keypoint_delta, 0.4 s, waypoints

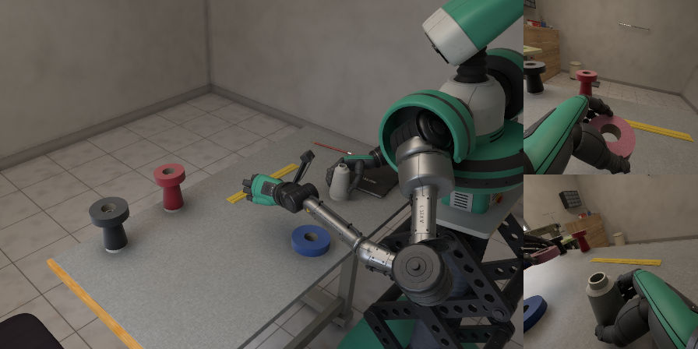R 251 822 1244, -49 57 -66, -84 -11 53, 50, tips 15 13 124, 21 77 125, 4 79 126, -12 78 121, -28 74 109. L 30 730 1088, 14 64 75, 94 16 -30, 80, tips 15 0 126, 21 -89 126, 4 -99 125, -13 -96 122, -28 -93 107. Camera 1615, 0 53 85, 100 -1 0

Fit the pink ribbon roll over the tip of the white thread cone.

R500501501490499506514502490t500521497i500490499m500493499r500497500l500500500 L537490597523497471569503501t499485501i500506500m500508500r500503500l500499500
